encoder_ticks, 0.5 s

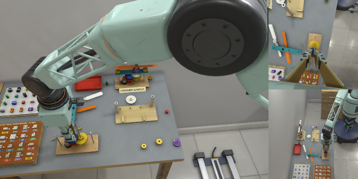R joints 56 58 72 0 50 154, 565 -803 98, 0 0 -100, 51 86 0, 12. Torso joints 155. Base. Camera 600 -331 879, -37 -51 -78, -81 58 1
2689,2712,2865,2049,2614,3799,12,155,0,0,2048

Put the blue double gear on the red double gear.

2689,2714,2866,2049,2611,3799,29,155,0,0,2048
